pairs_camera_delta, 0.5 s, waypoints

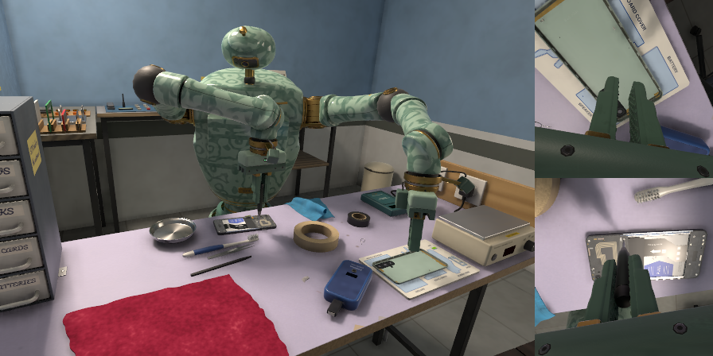R -18 49 823, -6 94 33, -87 11 -48, 11. L 312 139 686, -2 98 22, -32 20 -92, 12. Base. Camera 419, 5 -94 -34

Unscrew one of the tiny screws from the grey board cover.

R: position x=+1 y=-5 z=-2 rotation rx=-2.9 ry=+44.8 rz=+15.7 grip=-11 | L: position x=+0 y=+0 z=+0 | base forward=+0 left=+0 turn_left=+0.0
